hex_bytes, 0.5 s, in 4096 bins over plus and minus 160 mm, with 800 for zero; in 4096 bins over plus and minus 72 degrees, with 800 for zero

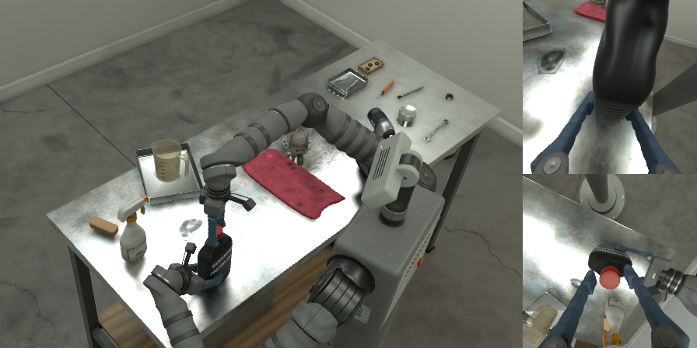R -16 1378 1156, 1 100 0, -22 0 -97, 56. L -32 1545 1134, 45 64 62, 81 0 -59, 53. Camera 1599, 6 70 71, 100 -8 0

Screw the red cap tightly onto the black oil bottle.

800800800800800800C69800800800800800800A4D
